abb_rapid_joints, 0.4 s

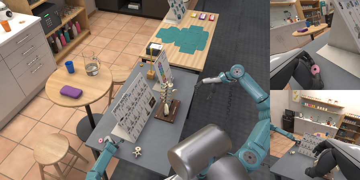R joints 109 71 -69 90 126 -80 -2, 491 -309 1118, -21 43 -88, 81 58 9, 53, tips 15 12 125, 24 81 125, 6 81 125. L joints 67 41 -80 79 33 -37 88, 649 210 720, 14 -42 -90, -94 -33 0, 20, tips 17 -22 107, 17 -70 107, 6 -43 72. Torso joints 220. Base. Camera -106 329 1988, 66 -25 -71, -39 -92 -4
T_ROB_R: MoveAbsJ [109.0,71.4,-69.0,89.7,126.0,-80.2,-2.0], vmax, fine, tool0;
T_ROB_R: g_MoveTo 53.5;
T_ROB_R: Set_thumb [15.3,12.3,124.5];
T_ROB_R: Set_index [23.7,80.5,125.3];
T_ROB_R: Set_middle [6.1,81.1,125.0];
T_ROB_L: MoveAbsJ [67.4,40.9,-80.0,79.4,33.3,-37.3,88.3], vmax, fine, tool0;
T_ROB_L: g_MoveTo 19.7;
T_ROB_L: Set_thumb [16.8,-21.8,106.7];
T_ROB_L: Set_index [17.1,-69.7,107.2];
T_ROB_L: Set_middle [6.4,-43.2,71.8];
Set_torso [220.1];
Set_base [0.0,0.0,0.0];

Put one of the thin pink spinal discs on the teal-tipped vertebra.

T_ROB_R: g_MoveTo 53.3;
T_ROB_R: Set_thumb [15.4,12.2,124.5];
T_ROB_R: Set_middle [6.1,80.5,125.0];
T_ROB_L: MoveAbsJ [68.3,41.9,-79.7,81.3,34.2,-38.7,87.8], vmax, fine, tool0;
T_ROB_L: g_MoveTo 4.6;
T_ROB_L: Set_thumb [16.8,-27.4,104.6];
T_ROB_L: Set_index [18.1,-63.2,105.2];
T_ROB_L: Set_middle [6.4,-43.2,68.0];
Set_base [0.1,-0.2,0.0];
